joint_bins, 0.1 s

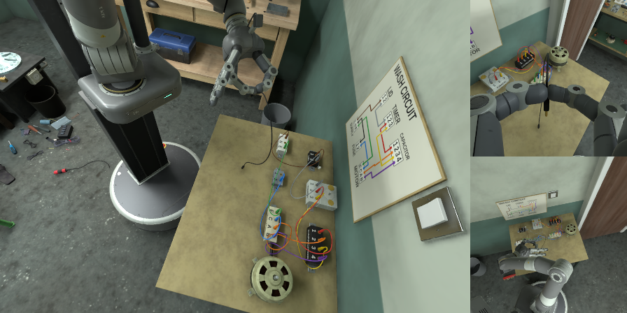R joints 25 33 98 135 134 -124 83, 459 191 377, 81 -37 -45, -38 -92 7, 0, tips 0 -13 157, 30 115 165, 0 7 160, -30 115 165. Torso joints 776. Base. Camera 706 -200 760, -31 45 -84, 71 70 11

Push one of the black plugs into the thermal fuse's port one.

116 136 110 129 115 128 133 1 128 128 128 128 128 128 128 128 128 128 128 128 129 128 128 128
